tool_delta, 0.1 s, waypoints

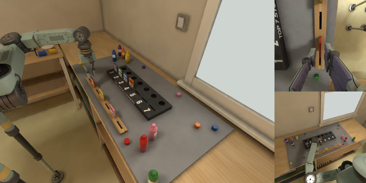R -282 486 749, 0 100 0, -84 0 -55, 20. Base. Camera 606, 1 64 77, 100 -2 0

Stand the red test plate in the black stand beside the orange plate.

R500500528500500501500 B500501500
